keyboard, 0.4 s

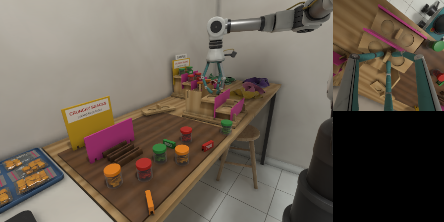R 230 239 852, 4 100 2, -61 4 -79, 27, tips 0 -23 199, 16 9 198, -16 9 198. Base. Camera 370, -2 36 93, 100 6 0

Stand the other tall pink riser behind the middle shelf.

> a29 r33 s19 q6 x6 thumb 0 5 -1 index -5 -3 0 middle 6 -4 -1
